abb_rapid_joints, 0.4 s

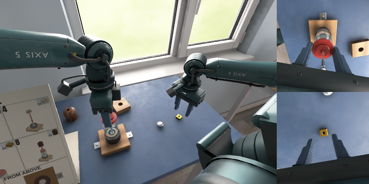R joints 108 96 -116 124 -96 85 -70, 310 -415 52, 0 -1 -100, 99 15 -1, 42. L joints 116 -10 -110 82 -59 72 -36, 377 -128 140, 0 0 -100, 88 -47 0, 47. Torso joints 409. Base. Head -35 40. Camera 99 -48 467, 63 -44 -64, -57 -82 0
T_ROB_R: MoveAbsJ [108.3,95.8,-116.2,124.0,-96.5,84.9,-69.5], vmax, fine, tool0;
T_ROB_R: g_MoveTo 41.8;
T_ROB_L: MoveAbsJ [116.2,-10.1,-109.5,82.1,-59.4,72.0,-35.6], vmax, fine, tool0;
T_ROB_L: g_MoveTo 47.3;
Set_torso [408.9];
Set_base [0.0,0.0,0.0];
Set_head [-34.6,39.8];

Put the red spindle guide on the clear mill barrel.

T_ROB_R: MoveAbsJ [108.2,95.7,-116.2,123.9,-96.4,84.9,-69.5], vmax, fine, tool0;
T_ROB_L: MoveAbsJ [116.6,-10.7,-111.2,82.1,-58.4,70.4,-25.3], vmax, fine, tool0;
T_ROB_L: g_MoveTo 36.4;
